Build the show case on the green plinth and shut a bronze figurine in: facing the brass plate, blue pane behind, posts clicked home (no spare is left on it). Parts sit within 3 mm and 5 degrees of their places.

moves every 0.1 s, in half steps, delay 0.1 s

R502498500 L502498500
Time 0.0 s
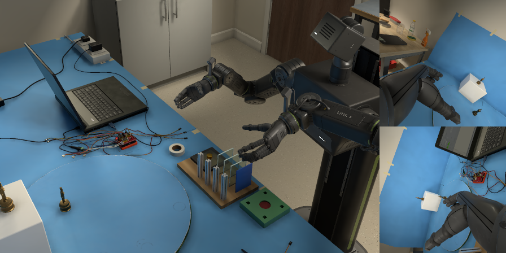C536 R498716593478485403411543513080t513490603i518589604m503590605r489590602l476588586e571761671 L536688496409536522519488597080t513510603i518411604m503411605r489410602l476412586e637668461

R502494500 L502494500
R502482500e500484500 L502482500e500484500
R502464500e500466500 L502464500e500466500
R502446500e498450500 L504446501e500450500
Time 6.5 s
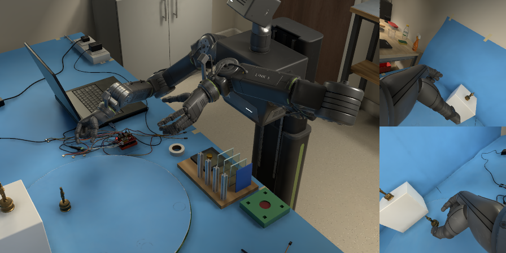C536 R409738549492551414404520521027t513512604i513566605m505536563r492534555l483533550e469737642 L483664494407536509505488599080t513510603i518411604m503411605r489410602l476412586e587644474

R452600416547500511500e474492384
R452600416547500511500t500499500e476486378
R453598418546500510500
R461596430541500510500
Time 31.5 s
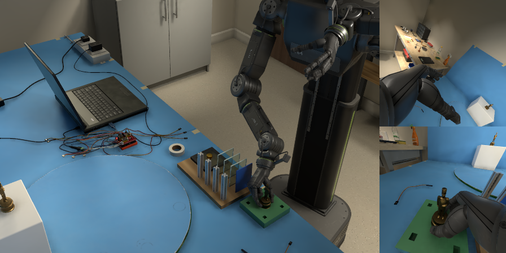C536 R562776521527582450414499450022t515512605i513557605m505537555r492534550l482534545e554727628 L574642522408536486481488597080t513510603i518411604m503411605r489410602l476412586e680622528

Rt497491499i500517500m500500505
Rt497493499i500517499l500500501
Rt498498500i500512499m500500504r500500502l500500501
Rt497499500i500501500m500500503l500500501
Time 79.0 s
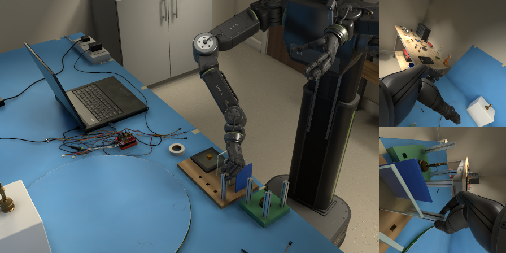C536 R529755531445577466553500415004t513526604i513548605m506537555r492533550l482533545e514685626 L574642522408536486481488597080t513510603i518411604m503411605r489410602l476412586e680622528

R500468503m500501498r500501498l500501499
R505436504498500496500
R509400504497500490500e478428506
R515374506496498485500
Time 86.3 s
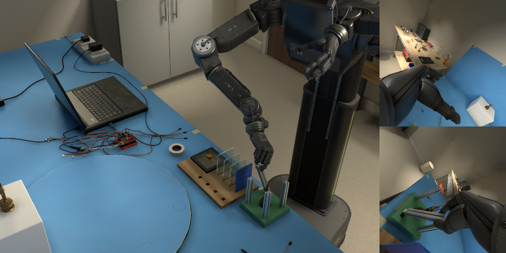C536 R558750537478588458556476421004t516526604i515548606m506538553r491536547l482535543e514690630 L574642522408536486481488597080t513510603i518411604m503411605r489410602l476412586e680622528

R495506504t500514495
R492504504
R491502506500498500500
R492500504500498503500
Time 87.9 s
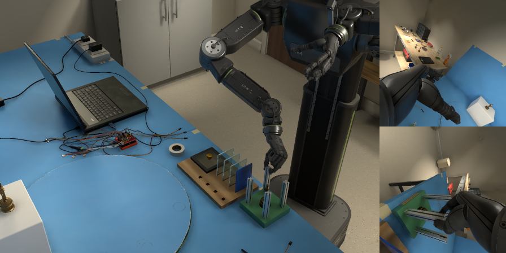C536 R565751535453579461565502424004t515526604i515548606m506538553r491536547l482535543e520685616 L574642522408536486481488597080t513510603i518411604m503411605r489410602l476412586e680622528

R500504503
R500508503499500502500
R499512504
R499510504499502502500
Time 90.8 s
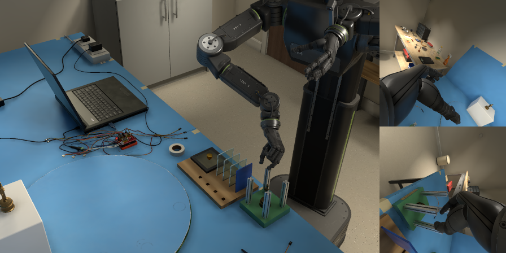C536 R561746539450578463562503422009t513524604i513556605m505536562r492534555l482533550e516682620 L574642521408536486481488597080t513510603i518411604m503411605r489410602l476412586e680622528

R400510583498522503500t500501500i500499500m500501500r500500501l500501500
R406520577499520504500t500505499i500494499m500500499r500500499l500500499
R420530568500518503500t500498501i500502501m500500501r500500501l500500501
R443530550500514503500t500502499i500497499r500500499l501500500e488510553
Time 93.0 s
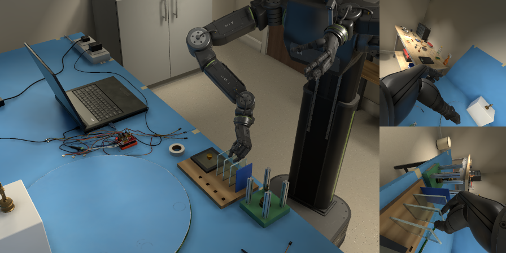C536 R537757558442577471548503412005t513526605i513552606m505536562r492534556l483533550e509687642 L574642522408536486481488597080t513510603i518411604m503411605r489410602l476412586e680622528

Rt500506500i501494500
Rt500505500i501494500
Rt500505500i501494499
Rt500503499r500500499
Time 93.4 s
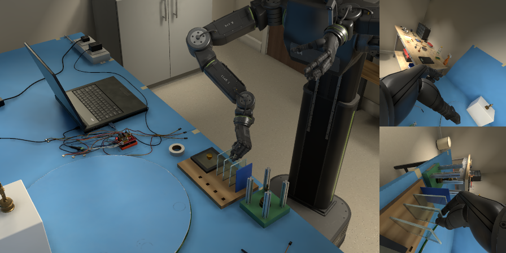C536 R537757558442577471548503412000t513532605i514546606m505536562r492534556l483533550e509687642 L574642522408536486481488597080t513510603i518411604m503411605r489410602l476412586e680622528

Rt501508497i501493497m500500499r500500498l500500499
Rt501511495i501492497m500500497r500500497l500500498
Ri501493497
Rt501511496m500500497r500500497l500500498
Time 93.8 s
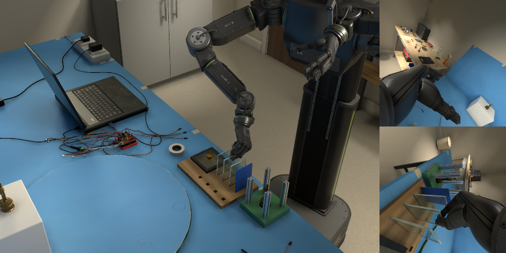C536 R537757558442577471548503412000t513531605i514542605m505536561r492534554l482533549e509687642 L574642522408536486481488597080t513510603i518411604m503411605r489410602l476412586e680622528

Ri501495498m500500497l500500498
Rr500500498
R502488501m500500497r500500498l501500498
R500472500
R500440500m500500497r500500498l500501498e487462501
R502406501e482442504
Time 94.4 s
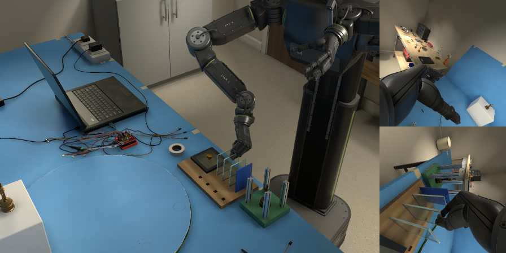C536 R537756558442577471547503412000t513531605i514542605m505536556r492533550l483533546e508686642 L574642522408536486481488597080t513510603i518411604m503411605r489410602l476412586e680622528

R502378501498500499500e479424509
R502364501497498500500m500501498r500501498l500501499e480412510
R506370499493492500500
R511384495484482498500
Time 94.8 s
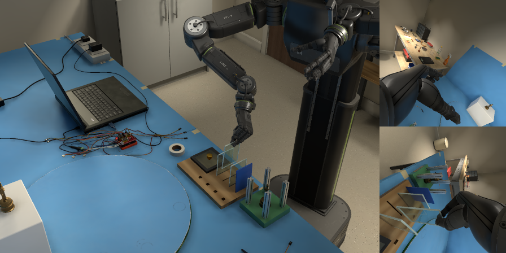C536 R537738558443576470548502412000t513531605i514542605m505537554r492534549l482534544e505675643 L574642522408536486481488597080t513510603i518411604m503411605r489410602l476412586e680622528

R517406490476472495500
R518432489472466494500
R521454488469464495500t502511496r500501499l500500499
R521470488469464495500
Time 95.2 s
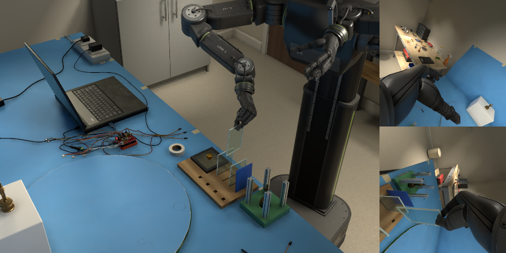C536 R540721556449573455559492419000t513531605i514542605m505537553r492534548l482535543e503667649 L574642522408536486481488597080t513510603i518411604m503411605r489410602l476412586e680622528

R521480485469464495500
R521486485469462495500
R522490484471460496500
R522492484472458497500
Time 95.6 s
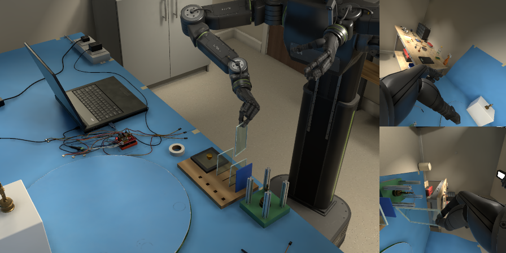C536 R544717552463565434573477436000t513531604i514542605m505537553r492535547l482535543e503671655 L574642522408536486481488597080t513510603i518411604m503411605r489410602l476412586e680622528

R525496483477458501500
R527498480482456504500
R529498477488454506500
R532500474496454509500
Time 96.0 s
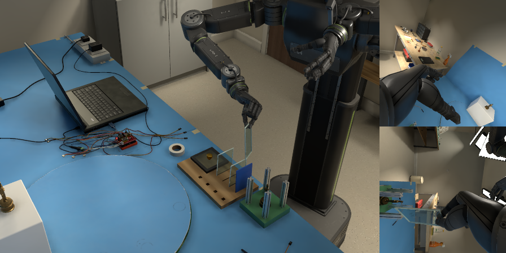C536 R548715549481555419586470459000t513531604i514542605m505537553r492535547l482535543e504677657 L573642522408536486481488597080t513510603i518411604m503411605r489410602l476412586e680622528

R530500472503456512500
R530502472510458517500
R530504472516460522500
R530506472519462524500
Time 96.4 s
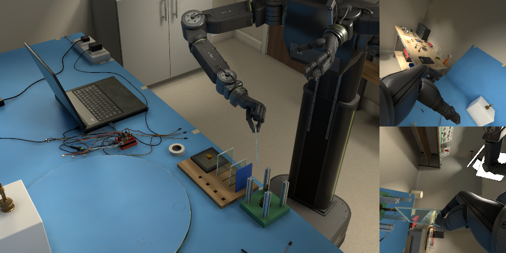C536 R554716544499554416595475483000t513531604i514542605m505537553r492535547l482535543e504672648 L573642522408536486481488597080t513510603i518411604m503411605r489410602l476412586e680622528

R529506474521464525500
R529508474521462523500
R530508472517460520500
R531508471513458519500t503511496i500496498r499501500
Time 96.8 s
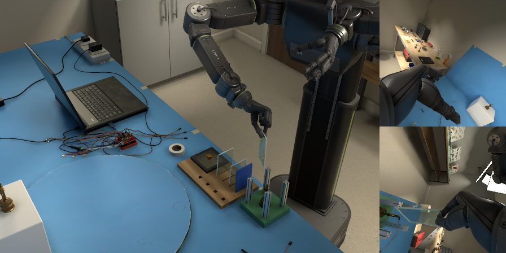C536 R559718539509563423599489503000t513532604i514542605m505537553r492535547l482535543e507659633 L574642522408536486481488597080t513510603i518411604m503411605r489410602l476412586e680622528

R533510472508456516500
R533510472505456511500
R531512471501454506500
R531512471498454503500
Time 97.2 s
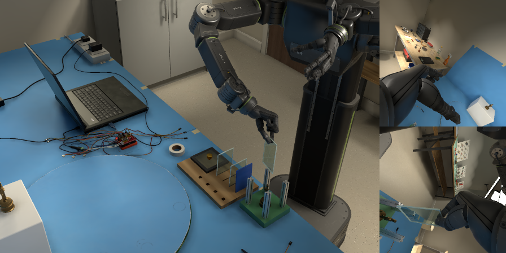C536 R565720534521569431596498527000t513532604i514542605m505537553r491536547l482535543e513656620 L574642522408536486481488597080t513510603i518411604m503411605r489410602l476412586e680622528

R525508476496462502500
R517504487497476500500
R508500496
hold
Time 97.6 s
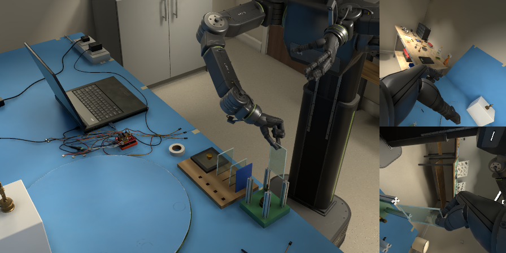C536 R569721530536569437587499549000t513532604i514542605m505537553r491536547l482535543e519660611 L574642521408536486481488597080t513510603i518411604m503411605r489410602l476412586e680622528

hold
hold
hold
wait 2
R501502506500494493500
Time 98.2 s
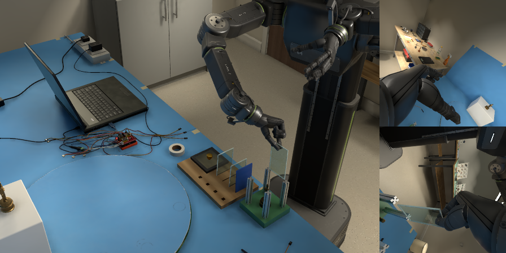C536 R570721530537569437587499550000t513532604i514542605m505537553r491536547l482535543e520661610 L574642522408536486481488597080t513510603i518411604m503411605r489410602l476412586e680622528

R501508506501490488500
R501512506501490488500
R501512506
R498508506501496496500
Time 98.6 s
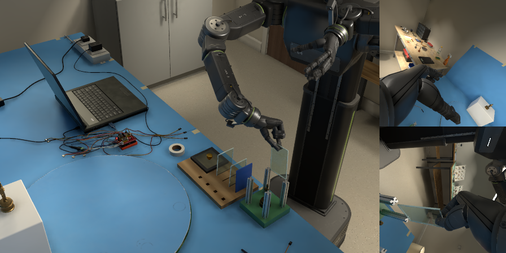C536 R570723530543567439584494554000t513532604i514542605m505537553r491536547l482535543e521665609 L574642522408536486481488597080t513510603i518411604m503411605r489410602l476412586e680622528

R496504509501498498500
R494502508
R494502505
R494502501
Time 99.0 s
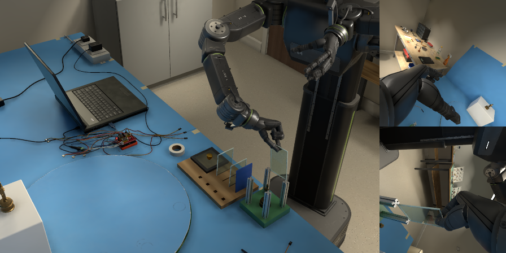C536 R569724531544567440584493554000t513532604i514542605m505537553r491536547l482535543e520665610 L574642522408536486481488597080t513510603i518411604m503411605r489410602l476412586e680622528

R493502500
R493500500
R494500501
R500498503502500501500
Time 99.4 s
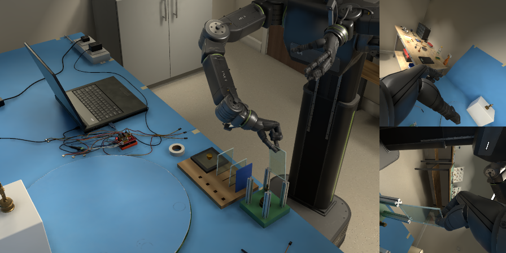C536 R568724531544567440584493554000t514532604i514543605m505537553r491536547l482535543e521666609 L574642522408536486481488597080t513510603i518411604m503411605r489410602l476412586e680622528

R506498505503500502500
R508498506
hold
hold
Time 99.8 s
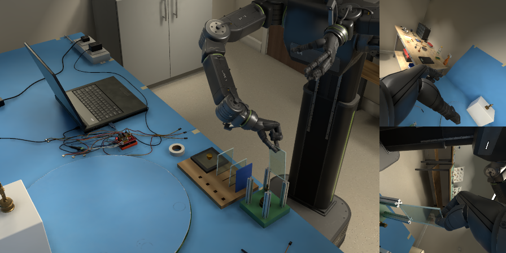C536 R568724531544568441584493554000t514532604i514543605m505537553r491536547l482535543e521665609 L574642522408536486481488597080t513510603i518411604m503411605r489410602l476412586e680622528

hold
hold
hold
R502496501503498502500
R504494498506496505500
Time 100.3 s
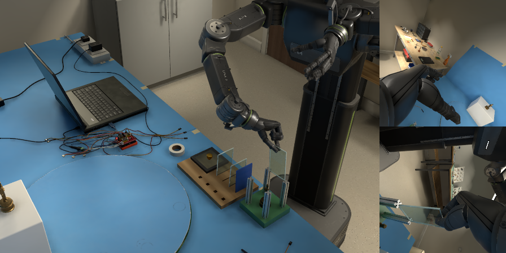C536 R569724531544568441584493554000t514532604i514543605m505537553r491536547l482535543e521665609 L574642522408536486481488597080t513510603i518411604m503411605r489410602l476412586e680622528

R506494495510496507500
R506496495510496507500
R505500496506500505500
R503500500503502502500
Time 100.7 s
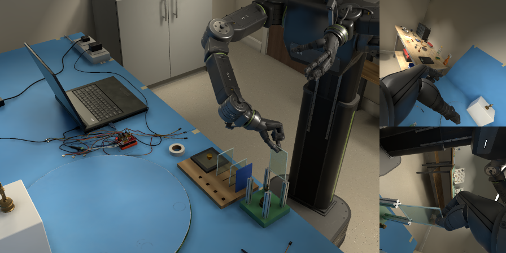C536 R570724530543573446583493556000t514532604i514543605m505537553r491536547l482535543e523664606 L574642522408536486481488597080t513510603i518411604m503411605r489410602l476412586e680622528

R500500503
R500500503500498503500
R503502500502498504500t501511496i501495498
R505502496505500504500
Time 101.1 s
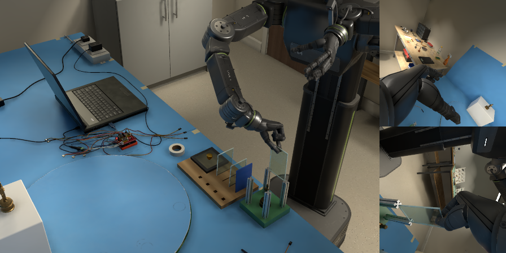C536 R570724530541574447583494556000t513532604i514543605m505537553r491536547l482535543e524663605 L574642522408536486481488597080t513510603i518411604m503411605r489410602l476412586e680622528

R505500496505500504500
hold
hold
hold
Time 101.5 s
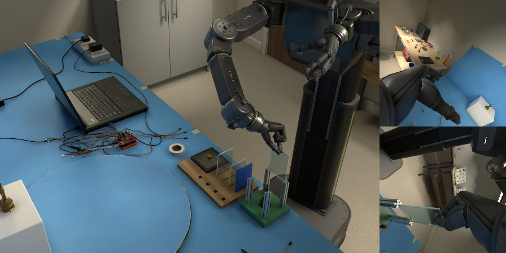C536 R570725529540576449583494556000t513532604i514543605m505537553r491536547l482535543e526663604 L574642521408536486481488597080t513510603i518411604m503411605r489410602l476412586e680622528

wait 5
R500502503502502501500
R500506503
R500506503502502501500
hold
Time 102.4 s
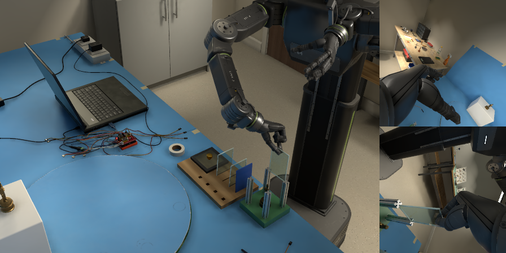C536 R570725529540576449583494555000t513532604i514543605m505537553r491536547l482535543e526663604 L574642522408536486481488597080t513510603i518411604m503411605r489410602l476412586e680622528

hold
R500498503
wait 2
R500520503
R502544501502500501500
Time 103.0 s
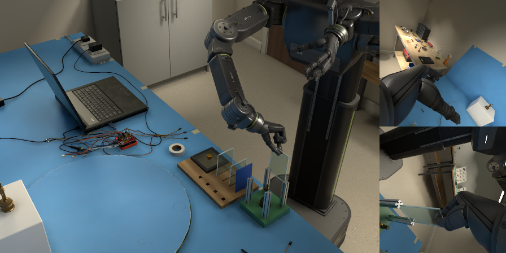C536 R570726529539577449583494555000t513532604i514543605m505537553r491536547l482535543e526663604 L574642522408536486481488597080t513510603i518411604m503411605r489410602l476412586e680622528

R502572501
R502586501
R500596503
R499594504
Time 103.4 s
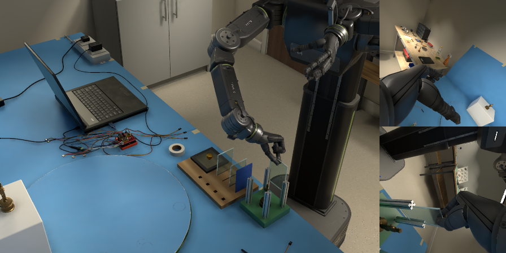C536 R570738528539577450583493555000t513532604i514543605m505537553r491536547l482535543e529670602 L574642521408536486481488597080t513510603i518411604m503411605r489410602l476412586e680622528

R501580506
R499558504t501509498i500496499
R500534503t500503499i500499500
R500516503t500499500i500501500
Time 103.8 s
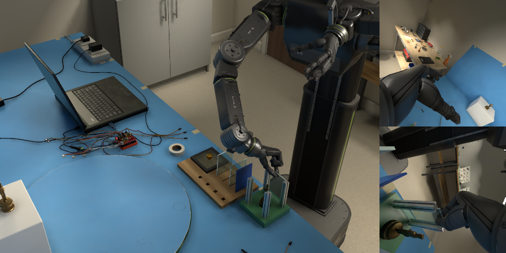C536 R570751529539577450583493555000t513532604i514544606m505537553r491536547l482535543e534681600 L574642522408536486481488597080t513510603i518411604m503411605r489410602l476412586e680622528

Rt500498500i500501500
Rt500498500
Rt500498500i499503501
Rt500495500i499509501m500500502r500499501l500500501
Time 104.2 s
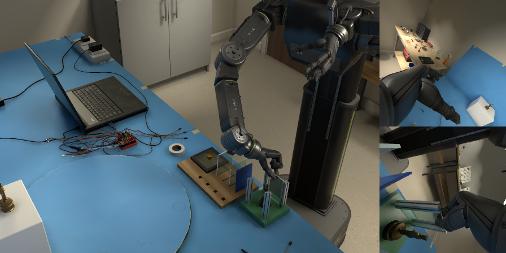C536 R571752529539577450583494555000t513529605i514543605m505537553r491536547l482535543e534682600 L574642522408536486481488597080t513510603i518411604m503411605r489410602l476412586e680622528

Rt500492500i498515500m500499505
Rt500495500i499510499m500500505r500498505l500499503
Rt500499500i500505499m500500504r500499504l501498505
Rt500502500i500501499m500501503
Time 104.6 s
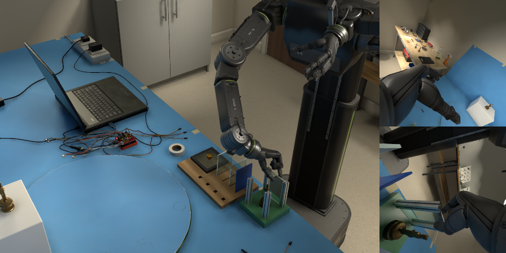C536 R570752529539577450584494555010t513523605i513554606m505537557r491534550l481534545e534682600 L574642521408536486481488597080t513510603i518411604m503411605r489410602l476412586e680622528

R499488504500502500500i500499500m500500502r500500502l500500503
R498470506m500500502r500500502l500500501
R491460513500512500500m500500502l500500501
R479462525503526500500r500500502l501500501
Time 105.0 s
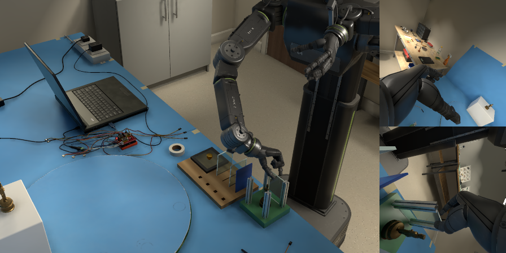C536 R570750529538577449584494554008t513525605i513554606m505537560r491534553l482533548e533681601 L574642521408536486481488597080t513510603i518411604m503411605r489410602l476412586e680622528

R470470535504538501500m500500502
R465476541506544499500r500500502l501500501
R464478543504546501500
R465480544506546499500
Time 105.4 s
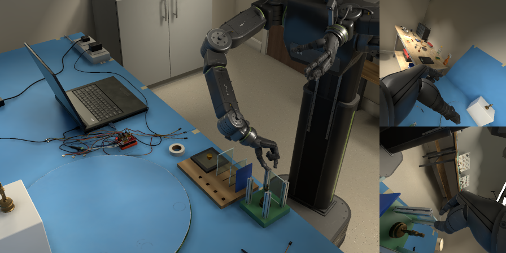C536 R565745533526579444594493535007t513525605i513554606m505537562r491534555l482533550e522673609 L574642522408536486481488597080t513510603i518411604m503411605r489410602l476412586e680622528

R466480542506546499500
R465482541504546498500
R465484541501546496500
R462484542496546492500
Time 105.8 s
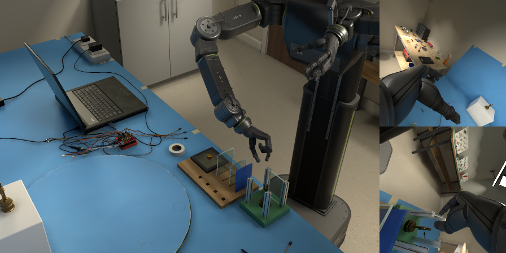C536 R559742540511580441599493508007t513525605i513554606m505537562r491534555l482533550e514667619 L574642522408536486481488597080t513510603i518411604m503411605r489410602l476412586e680622528

R463486540493546490500
R465488541489544487500
R467492538485540484500
R470494538480538483500
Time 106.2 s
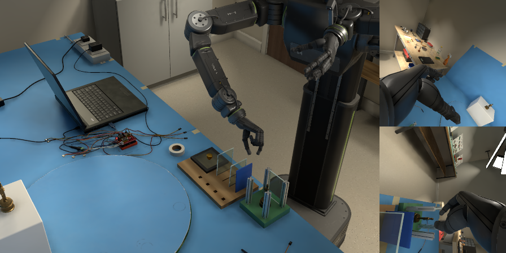C536 R552740546499577437597486482007t513525605i513554606m505537562r491534555l482533550e507667632 L574642522408536486481488597080t513510603i518411604m503411605r489410602l476412586e680622528

R470496535477536481500
R471498533475536479500
R468502534479538482500
R466506537486542485500
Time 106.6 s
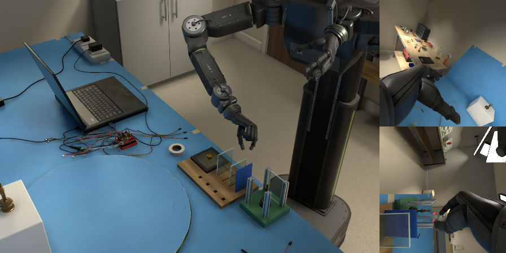C536 R547739551494570429589472465007t513525605i513554606m505537562r491534555l482533550e505679649 L574642522408536486481488597080t513510603i518411604m503411605r489410602l476412586e680622528

R466508537497544490500
R468512534506542495500
R472514529516540499500
R475516524523538502500
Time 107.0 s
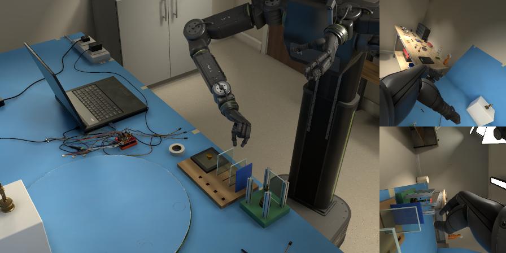C536 R541740557480570431577467445007t513525605i513554606m505537562r491534555l482533550e507688663 L574641522408536486481488597080t513510603i518411604m503411605r489410602l476412586e680622528

R479516522531536505500
R480516520535532506500
R480518520537530507500
R480518520537530507500
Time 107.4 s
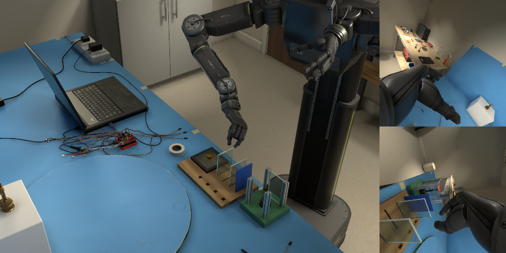C536 R536744561466579449564480426007t513525605i513554606m505537562r491534555l482533550e505683661 L573642522408536486481488597080t513510603i518411604m503411605r489410602l476412586e680622528

R480524520537530507500
R483532517534526505500
R488530513526520504500
R494520508
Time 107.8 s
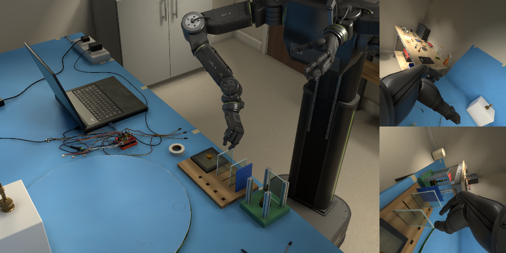C536 R532749565457586472551498414007t513525605i513554606m505537562r491534555l482533550e504677654 L574642522408536486481488597080t513510603i518411604m503411605r489410602l476412586e680622528

R498508503
R500502503
hold
hold
hold
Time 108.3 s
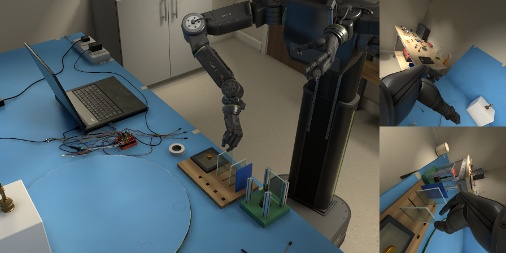C536 R532751565455586478548502413007t513525605i513554606m505537562r491534555l482533550e504677651 L574642522408536486481488597080t513510603i518411604m503411605r489410602l476412586e680622528

hold
R501500498
hold
hold
R502498501
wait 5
R502512501
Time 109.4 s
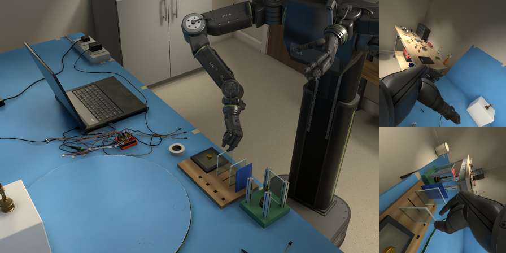C536 R532751565455586478548502413007t513525605i513554606m505537562r491534555l482533550e504677651 L574642522408536486481488597080t513510603i518411604m503411605r489410602l476412586e680622528

R503524502
R503534502
R503534502
R503522502
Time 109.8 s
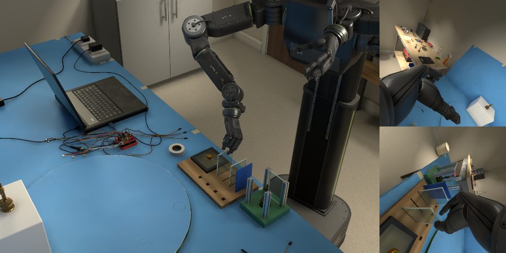C536 R532755565455586478548502412007t513525605i513554606m505537562r491534555l482533550e505679651 L574642522408536486481488597080t513510603i518411604m503411605r489410602l476412586e680622528

hold
R500502503
Rt500503500i500497500
Rt500506500i500495500
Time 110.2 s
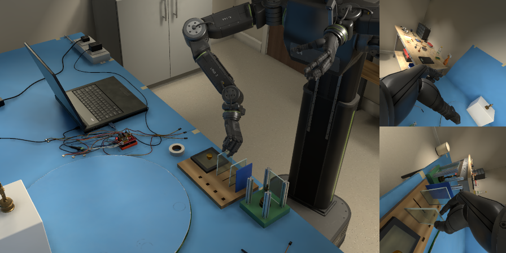C536 R532757565455586478548502413007t513525605i513554606m505537562r491534555l482533550e505682651 L574642522408536486481488597080t513510603i518411604m503411605r489410602l476412586e680622528

Ri500494500
Rt500505500i501494500
Rt500505500i501494500
Rt500505500i501494500
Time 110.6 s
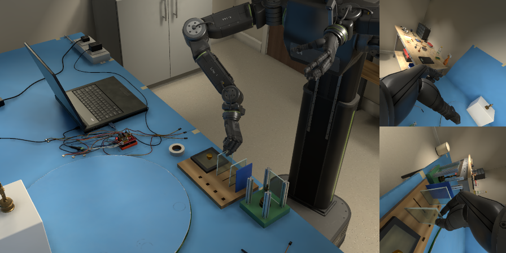C536 R532757565455586478548502413000t513531605i513547606m505537562r491534555l482533550e505682651 L574642522408536486481488597080t513510603i518411604m503411605r489410602l476412586e680622528

hold
Rt501505498i501494498
Rt501510496i501490496m500500497r500500497l500500498
hold
Rt501511496i502490496
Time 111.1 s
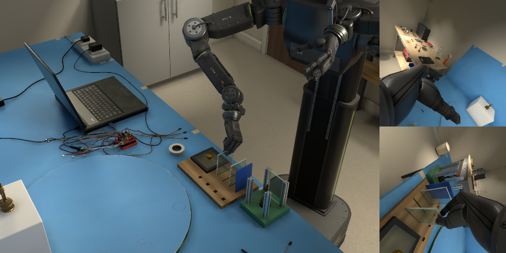C536 R532757565455586478548502413000t513533605i514544606m505537562r491534555l482533550e505682651 L574642522408536486481488597080t513510603i518411604m503411605r489410602l476412586e680622528

Rm500500497r500500498l501500498
Rr500500498
R502490501
R502476501m500500498r500500498l500500498
R505450496
